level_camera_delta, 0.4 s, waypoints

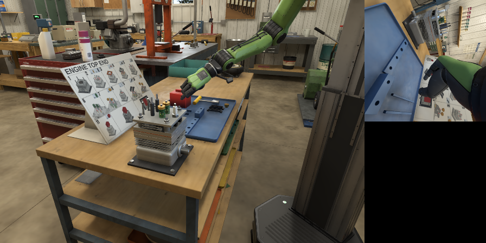R 13 314 949, -57 75 33, -57 -6 -82, 14, tips 15 26 125, 16 68 125, 7 43 74, -10 40 66. Base. Camera 1240, 0 42 91, 100 1 0

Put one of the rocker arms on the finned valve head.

R624512569507460497501t500500500i500500500m500500500r500500500 B500500500
